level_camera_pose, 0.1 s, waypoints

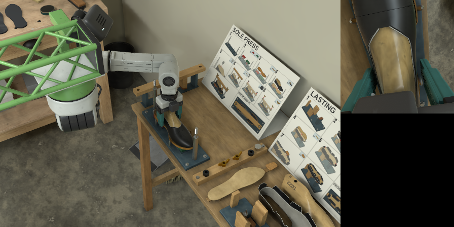R -7 1232 1237, 0 100 0, -86 0 -51, 70. Base. Camera 1302, 0 70 72, 100 0 0
R498808559500600500414500449070 B500500500

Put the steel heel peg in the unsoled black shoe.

R498803559500600500414500449070
